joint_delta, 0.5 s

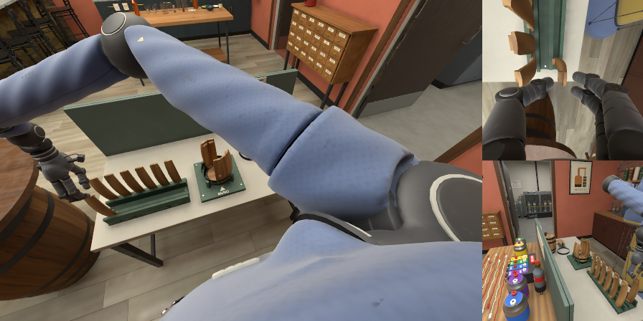R joints 98 -15 -113 64 -70 28 1, 730 331 263, -18 3 -98, -97 18 18, 32, tips 0 -28 177, 15 27 178, -15 27 178. Torso joints 881. Base. Camera 124 -38 890, 54 -31 -79, -50 -87 0

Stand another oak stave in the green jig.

R459492485497520462513495t500505500i500496500m500496500 B500500500
